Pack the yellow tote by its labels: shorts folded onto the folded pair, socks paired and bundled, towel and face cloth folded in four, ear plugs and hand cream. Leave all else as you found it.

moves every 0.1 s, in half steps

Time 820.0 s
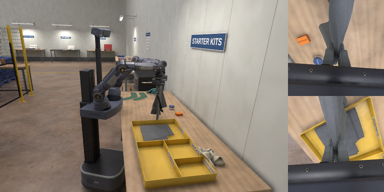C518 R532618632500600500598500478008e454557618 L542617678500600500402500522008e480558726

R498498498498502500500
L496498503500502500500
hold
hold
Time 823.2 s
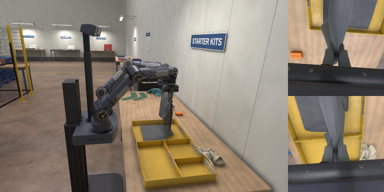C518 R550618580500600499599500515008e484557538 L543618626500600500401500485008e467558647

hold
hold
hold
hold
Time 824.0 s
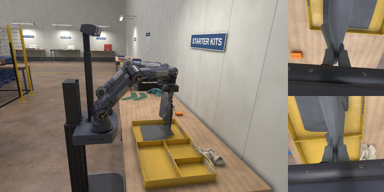C518 R551618580500600500599500515008e484557538 L543618626500600500401500485008e468558647

hold
hold
hold
hold
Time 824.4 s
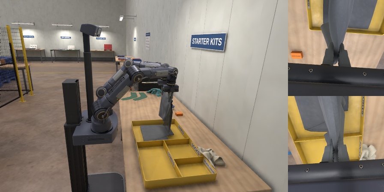C518 R551618580500600500599500515008e484557538 L543618626500600500401500485008e468558647

hold
hold
hold
hold
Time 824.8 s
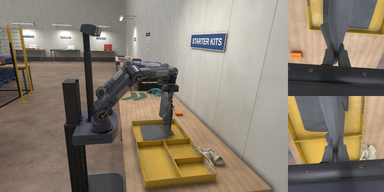C518 R551618580500600500599500515008e484557538 L543618626500600500401500485008e468558647

hold
hold
hold
hold
hold
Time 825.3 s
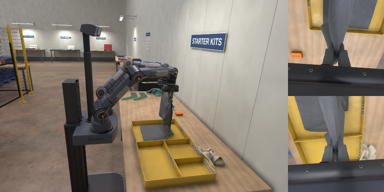C518 R551618580500600500599500515008e484557538 L543618626500600500401500485008e468558647

hold
hold
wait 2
R500498500 L500498500
R504500501500500498500 L504500501500500498500
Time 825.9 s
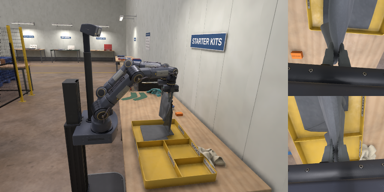C518 R551618580500600500599500515008e484558538 L544617626500600500401500485008e468558647

R512502500499500496500 L512502502501500496500
R518504501501500496500 L519504503501500496500
R527508502501500494500 L525506502501500494500
R531512503501500492500 L531510505501500492500
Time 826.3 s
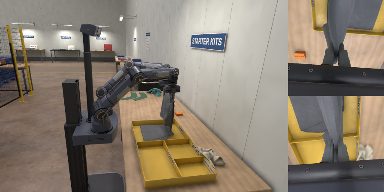C518 R555619580503600500599497515008e486560540 L548619627503600500401503485008e470560646

R535514504500500490500 L535514506503500491500
R537518504500500490500 L535518506502500489500
R533520503502500489500 L531520503502500488500
R527522502502498489500 L527522504502500489500
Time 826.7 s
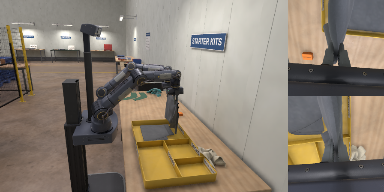C518 R563623581510600501598490515008e489563541 L556623628510599502402510485008e473564645

R520522501500498488500 L521524503502500489500
R516526501500500490500 L517526503500500490500
R509530503503500491500 L509528503501498492500
R506534501501500494500 L505534503501498494500
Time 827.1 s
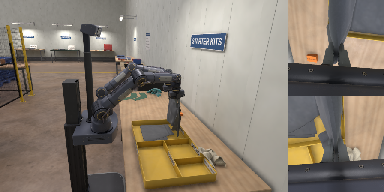C518 R568630582517599502597483515008e490564541 L560630628517599502403517485008e474565646

R504538499499500494500 L502538502501500494500
R502540500 L502540502
R500536498501500496500 L500536500501500496500
R496528499501500496500 L496528501501500496500
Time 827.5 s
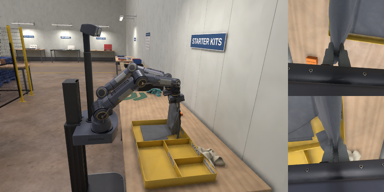C518 R569639582520598503597480515008e491565540 L561639629520598503403520485008e475566647

R485520496501500496500 L486518498501500494500
R475514496501500494500 L475514498501500494500
R465510494499500494500 L463510494501500496500
R456510493499500494500 L456510493501500496500
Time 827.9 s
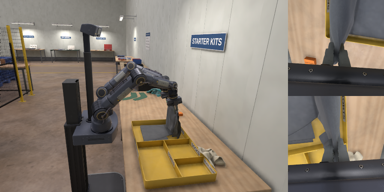C518 R564643581523597503596476515008e488561538 L557643628523597503404524485008e471562648

R454510491501500496500 L454510493501500494500
R454510491501500496500 L454512493
R458512493499500496500 L457512495501500496500
R461516494499500496500 L461514496501500496500
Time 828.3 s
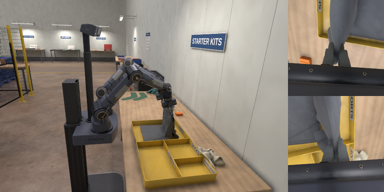C518 R555646580527596504595473515008e482555535 L547646626527596504405527485008e465556649

R465518494501500494500 L465516496501500496500
R466518493 L467520495501500496500
R468518493499500496500 L467520495501500496500
R469520495499500494500 L467520497501500496500
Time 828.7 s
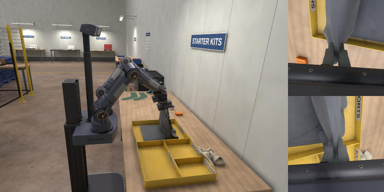C518 R548650578530595504594469514008e478552534 L540650625530595505406531486008e461553649

R467522495501500494500 L469522497501500494500
R468524493501500496500 L469522495
R471524495499500496500 L469524495501500496500
R473524494499500496500 L473524496501500496500
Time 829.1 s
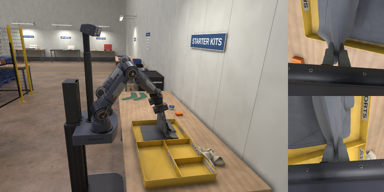C518 R541656578534594505593466514008e475550535 L534656624534594505407534486008e459551647

R473522496501500496500 L475524498501498496500
R477520496501500496500 L477522498501500496500
R483516497 L481516497
R486512498500500498500 L486512498500500498500
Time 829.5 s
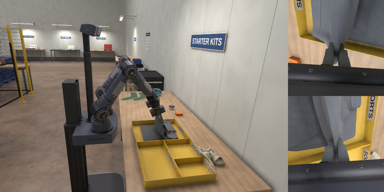C518 R537661577536593506592463514008e474550538 L529661623536593505408537486008e458550644

R489508498 L490508500
R494504499 L494504501
hold
R498500498
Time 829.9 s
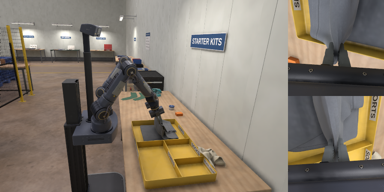C518 R535662577537593506592463514008e474550539 L528662623537593505408537486008e458550643

L496498501
hold
hold
hold
Le504504512
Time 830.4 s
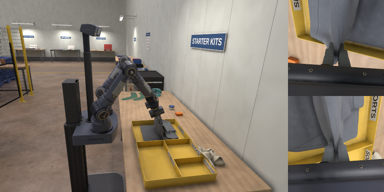C518 R535662577536593506592463514008e474550539 L528662623537593505408537486008e458550643

R498498498500500498500 Le508508523
Le509512531
Le507514533
R496500499 L496500501502500498500e505510521
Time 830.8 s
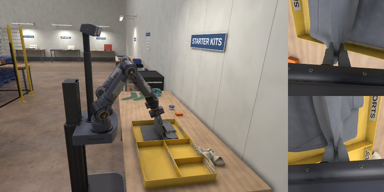C518 R535662577537593506592462514008e474549539 L528662623537593505408537486008e459552650

R491502497 L492502499e503504506
R485508494500500498500 L485508496500500498500
R479514493499500496500 L479514495501498496500
R475518494501500494500 L473518494501498496500
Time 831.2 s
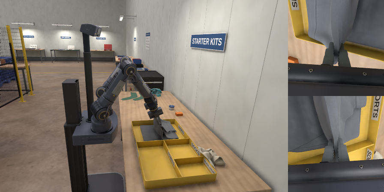C518 R533664576538592506591461514008e473549541 L526664623538592506409539486008e459552649

R470520493501500494500 L470520493501500494500
R470522493499500494500 L471520495
R468522493 L468522493501500496500
R468522493499500496500 L469522495501500494500e502498465
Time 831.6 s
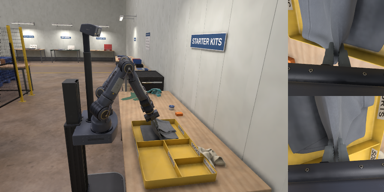C518 R527669575542591506590458514008e468548552 L519669621542591506410542486008e459550641

R468524491501500494500 L468522493501500494500e506502473
R468524493 L469522495501500496500
R471520495499500496500 L471522497501500496500
R472522492499500494500 L471524495501498496500
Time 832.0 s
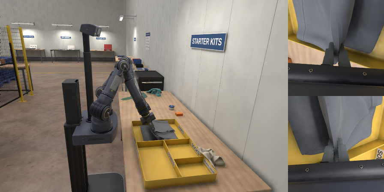C518 R520675574544589507588455514008e458553576 L513674620545589507412545487008e461551637

R472522492501500494500 L469524495501498496500
R472522492 L471522495501500496500
R470524491499500496500 L470524493501500496500
R472524492 L472522492499500496500
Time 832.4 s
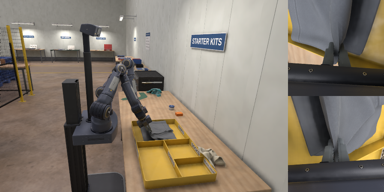C518 R514680572548588507587452514008e451563593 L507680619548588508413548487008e466555638

R472522492499500496500 L473522494499500496500
R479516493 L479516495
R487510496 L486510498
R491506497 L492504499
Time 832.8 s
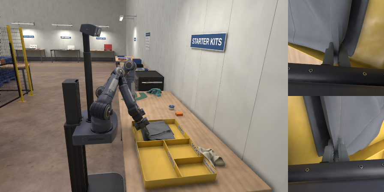C518 R510684571549587507586450514008e448570600 L503684618549587507414550487008e470559639

L496502499
hold
hold
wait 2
R498498498500500498509 L498498500502500498508
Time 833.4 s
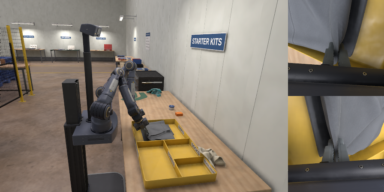C518 R510684571549587507586451514008e448571600 L502684618549587507414550487008e470560639

R498498498502500498500
L498500500500500500500
hold
hold
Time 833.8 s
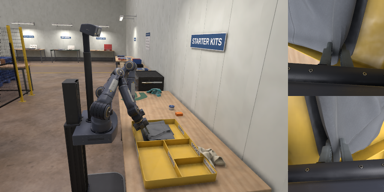C518 R510684571550586508585450514017e448572601 L503685618549587507414550487016e471560639

L498498498
R500500500500500500513 L498498498500500500514
hold
R498498498500500500514 L500498498500500500514
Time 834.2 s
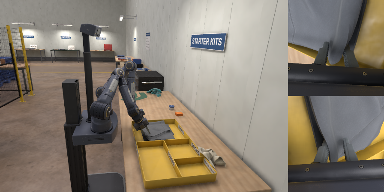C518 R510685571550586508585450514030e448572601 L502685618549587507414550487030e471560639

R498498498
R498498498500500500509 L498498500500500500508
hold
R496496499500500502500 L496498499500500502500
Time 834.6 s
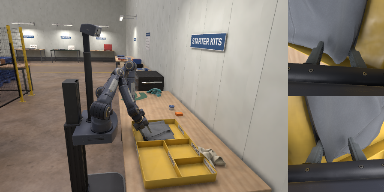C518 R510684571550587508585450514052e448571601 L502684618549587507414550487051e470560640

R494490499499500504500 L493490497501500504500
R489480498499500506505 L489478496499500506505
R483468497499500506500 L483468497499500506500
R479460495499500508500 L479460497499500506503e449458488
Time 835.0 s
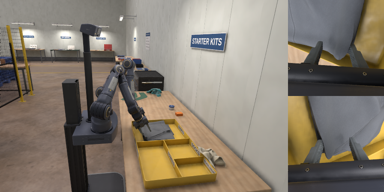C518 R508680571546589507588454514057e448562593 L500680618546589507412546486056e465555639

R477454498499500508500 L477454496499500508500
R477452496499502506503 L477450494499500508500
R479458495499500506500 L479456495
R485470496 L486470498499500504500
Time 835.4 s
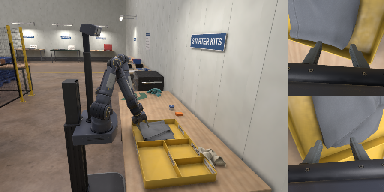C518 R503671570541591506590459514060e446546572 L496670617542591506410542486059e452545637

R494482499 L492484499
hold
R498498500
hold
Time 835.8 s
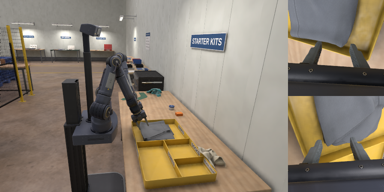C518 R502668570540591506590459514060e446543566 L495668617540591506410541486059e449544639

hold
R498498500500502500500
R500496500 L500496500500498500500
R502490500500506502500 L502492502500496500500
R504484497501510504500 L505486503498494502500
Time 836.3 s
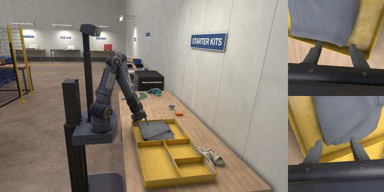C518 R502668570540591506590459513060e448542562 L495668617540591506410540485059e449544639

R508476497501514506500e535484403 L507482505499494504500
R512470496501516506500e531488402 L509478507499492504500
R514464496501520506500e517494418 L512474510497488507500
R514458498503524508500 L514470514497486507500
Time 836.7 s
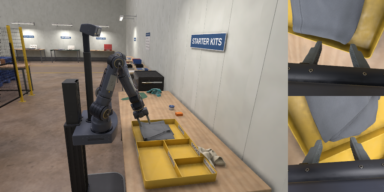C518 R505661569536593501593464500060e453539543 L498663619536593507410537478059e446543644

R516456497504528510500 L515468516497484507500
R515456495502528510500 L514466514497484509500
R516454497502530512500 L515464516497484509500
R514454498504530512500 L515466516495484507500
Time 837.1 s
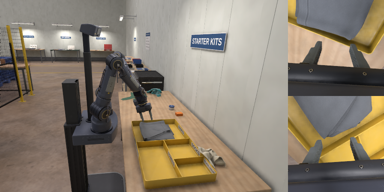C518 R509651569528596496593471479060e453539534 L501656622529595509411531466059e443543650

R514458498504530510500 L515468516495484507500
R512460500502530510500 L513470516497484509500
R512462500502530512500 L513470516497482509500
R510466498502528510500 L512472514497482509500
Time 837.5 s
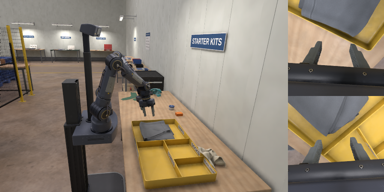C518 R512643569520598493589479460060e452539532 L504650625523597509414525456059e441543653

R508468499501528508500 L512476514497484509500
R506470501503530508500 L513476516497484507500
R508472501505530503500 L511478518495484507500
R508474501505530495500 L511480516495484509500
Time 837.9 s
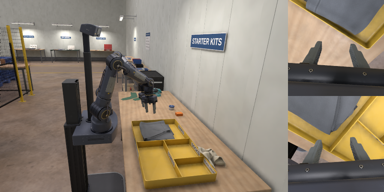C518 R514636569512599492577486438060e453539532 L508644629515599509420517443059e441543655

R509474503505530491500 L511482516497482507500
R508474501505530491500 L511482516499482504500
R508474501505530491500 L511482518498482502500
R508476501505530491500 L509484517496482501500
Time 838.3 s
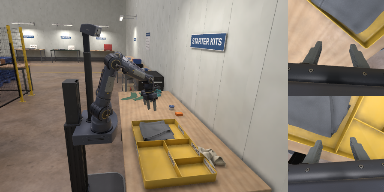C518 R517631569517598492559484421060e450538532 L511640633509599508428513432059e442544656

R509476503505530493500 L509484517496482501500
R509476503505530493500 L511484518498482500500
R508476501505530491500 L509486519498482502500
R506476501505530491500 L509486519496482503500
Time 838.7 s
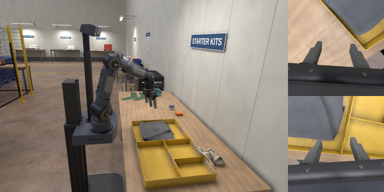C518 R519625570521597491539484409060e448538532 L513637637507599507437510423059e442544656

R507478503505530491500 L509484519496480501500
R507480503505530491500 L509484519498480500500
R506480501505530491500 L507486519498482502500
R505478503505530491500 L507488519498482502500
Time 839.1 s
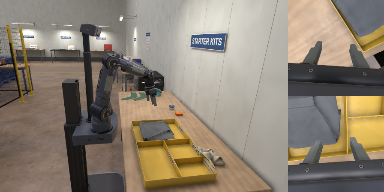C518 R521621570525596490515486402060e447537533 L516634642505600506449507414059e443545657

R504482501505530493500 L507488519498482500500
R504484501505530493500 L507488519496482501500
R505484503505530491500 L507490521496482503500
R503484504505530491500 L507490521498480502500
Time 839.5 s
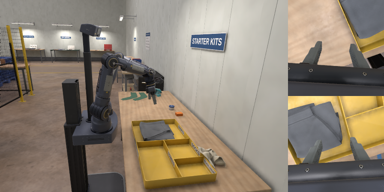C518 R522617571528595487492489401060e446537534 L518632646503600504462505408059e444545658

R502486502505530491500 L505490519498480500500
R502488502505530491500 L503492520496482501500
R501490504505528491500 L504494522496484501500
R501492504505528493500 L505494519498484502500
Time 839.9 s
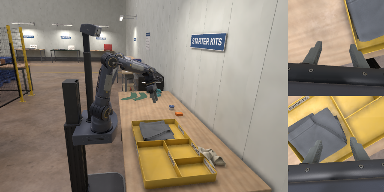C518 R523615572531594484469494405060e444537537 L519630651502600502475502403059e445546659

R500494502505526493500e493500519 L503494518498484502500
R498496502503522493500 L503496516498486500500
R496496503503516495500 L500498512498490500500
R498496500503514495500 L501498508498492500500
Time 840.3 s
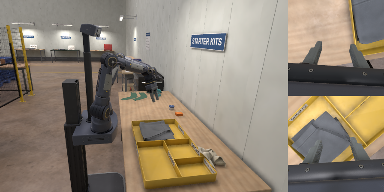C518 R523614573532593481453498412060e443537540 L520630655500600500485500401059e445547659

R498498498502510498500 L501498506500494500500
R498500500500506498500 L499498504500496500500
L498498500500498500500
hold
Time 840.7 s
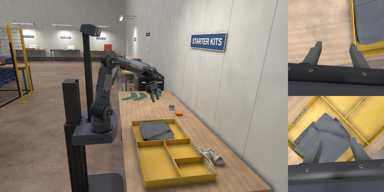C518 R523614573532593480448500414060e443537541 L521630656500600500489500401059e446547659

R498498498
hold
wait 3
B500503500
B500508500
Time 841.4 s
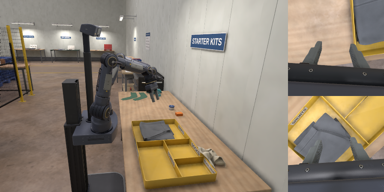C518 R523614573532593480448500414060e443537541 L521630656500600500489500401059e446547660

B499513500
B499518500
L496500503 B499523500
B499527500
